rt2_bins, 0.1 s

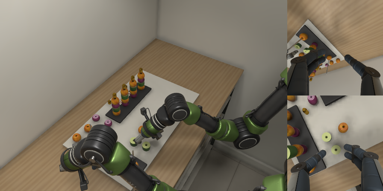R 531 10 90, 30 -17 -94, -50 -87 0, 45, tips 0 -32 145, 12 30 147, -12 31 147. L 638 260 192, 22 -27 -94, 77 64 -1, 47, tips 0 33 145, 12 -31 146, -12 -32 147. Base. Camera 300 519 900, 30 -63 -71, -90 -43 0

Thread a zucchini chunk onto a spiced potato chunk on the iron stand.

0 128 128 127 128 128 128 163 128 128 128 128 128 128 128 128 128 128 128 128 128 128 128 160 128 128 128 128 128 128 128 128 128 128 128 128
